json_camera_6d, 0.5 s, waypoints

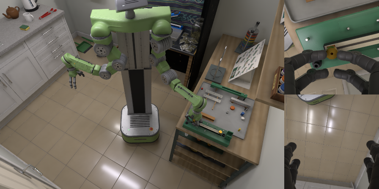R -566 -118 1641, 4 62 79, -29 76 -58, 126, tips 18 -74 147, 18 74 147, -18 74 147, -18 -74 147. L 385 209 1420, 4 62 78, 70 54 -47, 15, tips 18 15 130, 18 -16 130, -18 -12 129, -18 12 129. Base. Camera 1341, -4 -62 -79
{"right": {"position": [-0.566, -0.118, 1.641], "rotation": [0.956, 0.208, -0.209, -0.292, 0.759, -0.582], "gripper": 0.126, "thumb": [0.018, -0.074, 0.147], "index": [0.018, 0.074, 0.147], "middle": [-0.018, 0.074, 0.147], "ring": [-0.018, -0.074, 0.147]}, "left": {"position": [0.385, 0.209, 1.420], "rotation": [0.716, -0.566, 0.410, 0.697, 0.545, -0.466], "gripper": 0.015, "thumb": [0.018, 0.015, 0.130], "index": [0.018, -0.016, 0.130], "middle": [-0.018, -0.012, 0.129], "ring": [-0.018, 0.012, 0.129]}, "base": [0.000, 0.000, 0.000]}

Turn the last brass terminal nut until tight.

{"right": {"position": [-0.565, -0.119, 1.641], "rotation": [0.956, 0.208, -0.208, -0.292, 0.758, -0.583], "gripper": 0.126, "thumb": [0.018, -0.074, 0.147], "index": [0.018, 0.074, 0.147], "middle": [-0.018, 0.074, 0.147], "ring": [-0.018, -0.074, 0.147]}, "left": {"position": [0.392, 0.214, 1.418], "rotation": [0.360, -0.742, 0.565, 0.932, 0.261, -0.251], "gripper": 0.022, "thumb": [0.018, 0.019, 0.130], "index": [0.018, -0.019, 0.130], "middle": [-0.018, -0.017, 0.130], "ring": [-0.018, 0.015, 0.129]}, "base": [0.000, 0.000, 0.000]}
